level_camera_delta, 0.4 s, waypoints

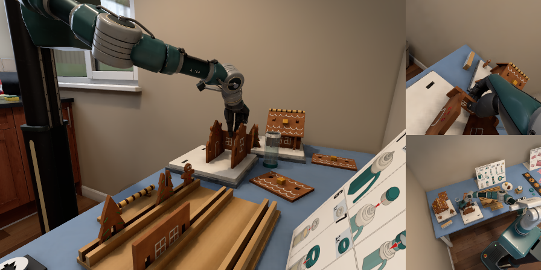R 109 199 796, 1 100 0, 40 -1 92, 3, tips 15 38 125, 23 57 125, 5 55 125, -10 43 56, -22 42 51. Base. Camera 308, 0 25 97, 100 -2 0

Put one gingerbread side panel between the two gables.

R500510500500500500497t500519493i498491496m500489494r500500500l500500500 B500500500
